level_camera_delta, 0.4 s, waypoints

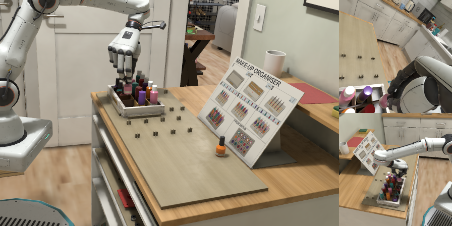R -124 510 1485, 0 100 -3, -31 -3 -95, 6, tips 22 52 176, 34 80 178, 9 78 178, -14 60 79, -31 59 72. Camera 668, 3 40 92, 100 -8 0

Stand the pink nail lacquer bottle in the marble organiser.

R497514512501501500494t501510497i499495498m500495497r500500500l501500500
